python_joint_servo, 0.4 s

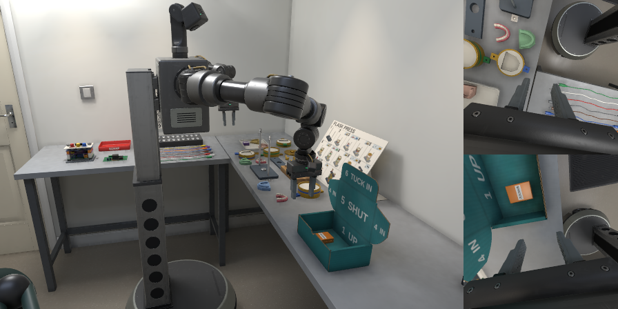R joints 96 66 -115 117 -71 -7 48, 407 -433 141, 1 0 -100, -100 -3 -1, 57. L joints 104 73 -109 135 -74 4 62, 348 378 213, 0 -17 -99, -100 0 0, 40. Torso joints 812. Base. Camera -87 -1350 624, 24 92 -32, 97 -25 0
right.servo_j([1.670, 1.143, -2.001, 2.041, -1.239, -0.122, 0.844])
right.gripper.move(0.057)
left.servo_j([1.822, 1.275, -1.908, 2.361, -1.299, 0.064, 1.075])
left.gripper.move(0.040)
torso.move(0.812)
base.move(0.000, 0.000, 0.000)

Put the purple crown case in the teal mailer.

right.servo_j([1.716, 0.857, -1.967, 2.077, -1.268, -0.052, 1.152])
right.gripper.move(0.054)
left.servo_j([1.829, 1.275, -1.905, 2.363, -1.305, 0.071, 1.079])
torso.move(0.810)
